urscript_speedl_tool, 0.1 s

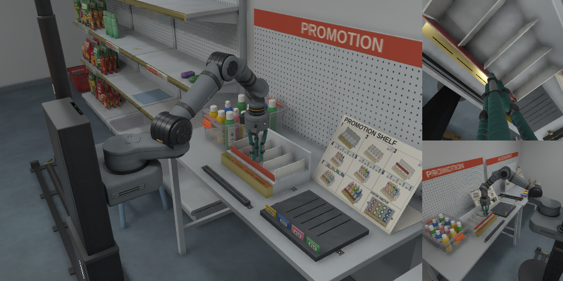R 150 845 1495, 1 100 1, 86 -1 51, 20. Base. Camera 944, -2 45 89, 100 5 0

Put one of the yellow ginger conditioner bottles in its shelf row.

speedl(in_tool([0.001, 0.000, -0.055, 0.00, 0.00, 0.00]), a=5)
rq_move(215)
set_base([0.000, 0.000, 0.00])
